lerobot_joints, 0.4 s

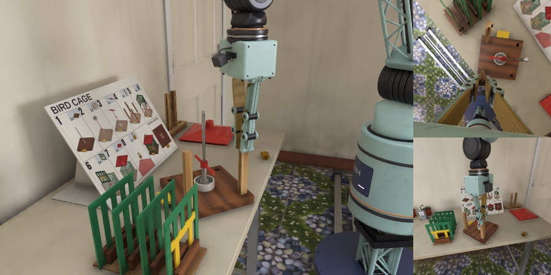R joints -27 25 110 0 45 6, 636 304 175, 0 0 -100, 35 -94 0, 17. Torso joints 32. Base. Camera 767 1031 475, -5 -93 -37, -100 6 -1
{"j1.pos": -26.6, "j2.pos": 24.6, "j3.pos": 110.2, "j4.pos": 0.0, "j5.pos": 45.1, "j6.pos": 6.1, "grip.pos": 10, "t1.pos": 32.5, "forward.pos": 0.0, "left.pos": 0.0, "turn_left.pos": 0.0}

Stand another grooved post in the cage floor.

{"j1.pos": -26.8, "j2.pos": 25.0, "j3.pos": 110.4, "j4.pos": -0.3, "j5.pos": 44.6, "j6.pos": 6.5, "grip.pos": 0, "t1.pos": 32.4, "forward.pos": -0.1, "left.pos": 0.1, "turn_left.pos": 0.0}
